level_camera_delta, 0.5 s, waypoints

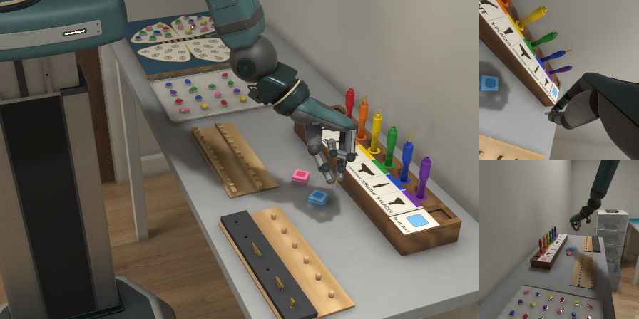R 155 625 907, 12 90 -42, 99 -6 16, 0, tips 15 39 124, 17 52 125, 7 44 63. Base. Camera 747, 0 55 84, 100 1 0

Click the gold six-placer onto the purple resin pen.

R623464531500490499500t501511496i502488495m500500500 B500500500
